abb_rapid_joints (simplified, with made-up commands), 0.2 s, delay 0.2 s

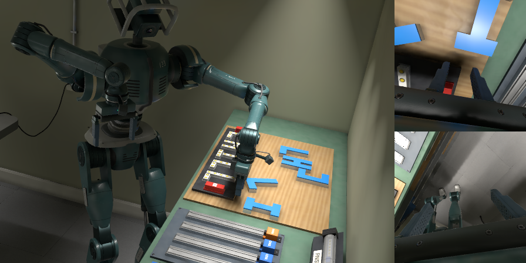R joints -30 133 38 110 -56 78 -138, 406 -264 288, 0 0 -100, 0 -100 0, 110. L joints 81 35 -92 82 -97 82 89, 524 184 65, -1 1 -100, 65 -76 -1, 41. Torso joints 448. Base. Camera 1643 -891 977, -72 55 -42, 56 82 12
T_ROB_R: MoveAbsJ [-30.0,132.7,38.3,110.3,-55.7,78.4,-138.4], v10, fine, tool0;
T_ROB_R: g_MoveTo 110.0;
T_ROB_L: MoveAbsJ [80.8,34.6,-92.4,82.0,-96.5,82.3,88.9], v10, fine, tool0;
T_ROB_L: g_MoveTo 40.7;
Set_torso [448.2];
Set_base [0.0,0.0,0.0];

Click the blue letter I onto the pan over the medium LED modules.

T_ROB_L: MoveAbsJ [80.1,26.6,-91.0,55.0,-94.7,81.0,69.8], v600, fine, tool0;
